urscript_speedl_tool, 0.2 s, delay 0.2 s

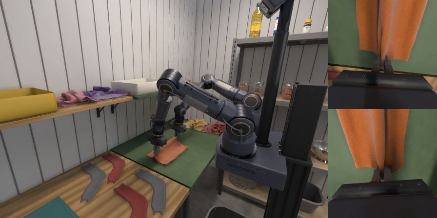R 101 528 1077, -7 100 5, -80 -9 59, 9. L -44 527 876, -7 100 5, 80 9 -59, 9. Base. Camera 585, 0 27 96, 100 -1 0

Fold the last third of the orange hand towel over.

speedl(in_tool([0.000, 0.065, -0.094, -0.49, -0.02, 0.01]), a=5) # right
rq_move(245) # right
speedl(in_tool([0.002, -0.062, -0.093, 0.50, -0.01, 0.00]), a=5) # left
rq_move(243) # left
set_base([0.000, 0.000, 0.00])
